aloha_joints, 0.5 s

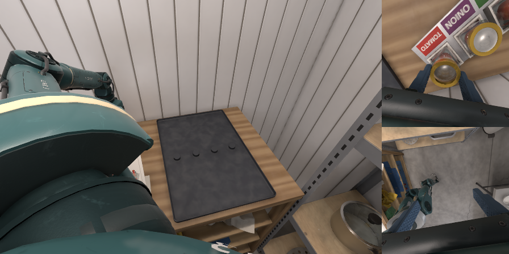R joints 77 140 -42 135 -54 108 -155, 113 -427 437, 0 0 -100, -34 -94 0, 110. L joints 79 91 -121 51 -61 59 164, 217 749 108, -1 1 -100, -54 84 1, 56. Torso joints 499. Base. Head 50 42. Camera 83 64 634, 48 57 -67, 77 -64 0
[1.372, 1.591, -2.105, 0.888, -1.061, 1.029, 2.866, 0.51, 1.341, 2.439, -0.741, 2.361, -0.938, 1.890, -2.697, 1.00, 0.499, 0.000, 0.000, 0.000, 0.872, 0.731]

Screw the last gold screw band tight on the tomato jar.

[1.345, 1.567, -2.128, 0.864, -1.008, 1.004, 2.845, 0.42, 1.341, 2.439, -0.741, 2.361, -0.938, 1.890, -2.698, 1.00, 0.499, 0.000, 0.000, 0.000, 0.870, 0.731]
